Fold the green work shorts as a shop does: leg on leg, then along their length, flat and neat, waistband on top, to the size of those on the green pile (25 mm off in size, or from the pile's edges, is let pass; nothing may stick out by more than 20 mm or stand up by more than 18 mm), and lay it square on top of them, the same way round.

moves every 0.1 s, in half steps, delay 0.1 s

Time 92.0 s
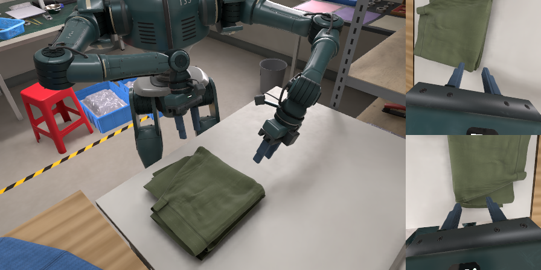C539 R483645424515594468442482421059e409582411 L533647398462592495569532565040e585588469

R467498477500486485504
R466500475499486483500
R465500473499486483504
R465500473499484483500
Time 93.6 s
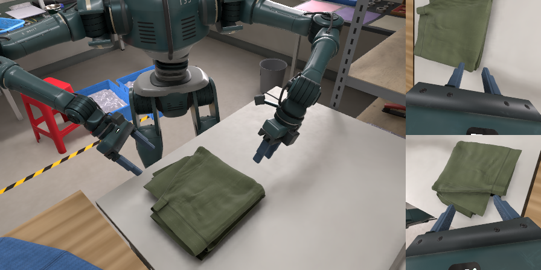C539 R453650400568572487479502402090e352584436 L533647398462592495569532565040e585587469

R465516469498484484504
R469516472498484484500
R469516472499486483503
R471516473500486485500
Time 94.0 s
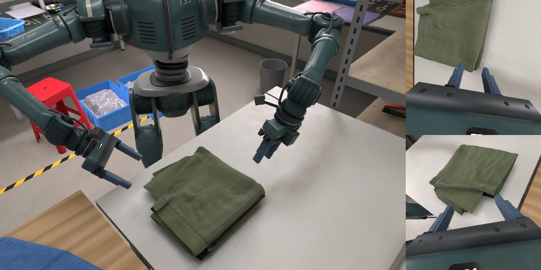C539 R445654393578563494490503401097e349590441 L533647398462592495569532565040e585587469

R471518473498486486503
R474518474498486486500
R474516474498486486503
R475516476498488486500
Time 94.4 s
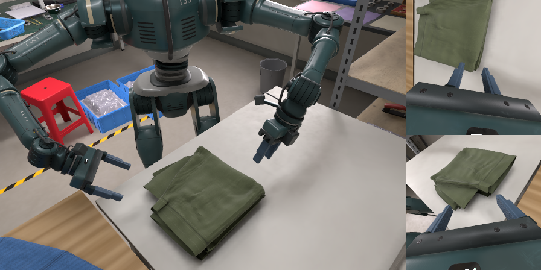C539 R439657387585553502501503400103e350597441 L533647398462592495569532565040e585587469

R475516476499488487503
R476516478499490487500
R478514479498490490500
R479514481498490490500
